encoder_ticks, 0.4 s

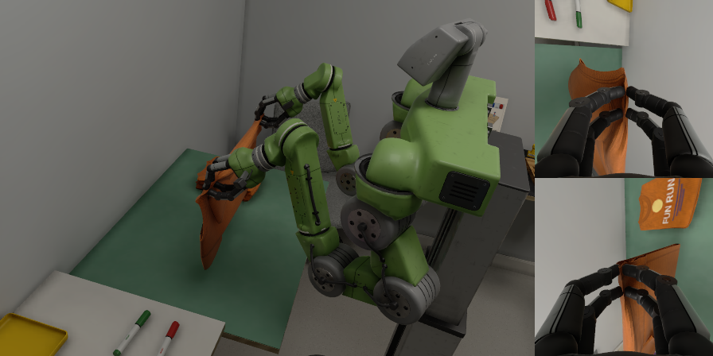R joints 18 -19 86 87 147 139 -65, 530 -260 402, 73 10 -67, -67 -9 -74, 0, tips 18 -10 144, 18 5 143, -18 7 144, -18 -8 144. L joints -18 -37 94 99 105 142 -44, 472 155 402, 73 10 -67, 67 9 74, 0, tips 18 9 145, 18 -7 144, -18 -8 144, -18 9 145. Torso joints 698. Base. Camera 59 921 1001, 28 -79 -54, -91 -40 10
2257,1829,3030,3039,3718,3632,1310,0,18,-10,144,18,5,143,-18,7,144,-18,-8,144,1844,1623,3120,3171,3244,3659,1547,0,18,9,145,18,-7,144,-18,-8,144,-18,9,145,698,0,0,2048

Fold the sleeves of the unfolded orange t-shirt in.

2261,1835,3032,3045,3724,3633,1313,0,18,16,128,18,-29,118,-18,-29,117,-18,29,118,1839,1624,3132,3168,3235,3658,1542,0,18,-17,129,18,29,118,-18,29,118,-18,-30,118,698,0,0,2048
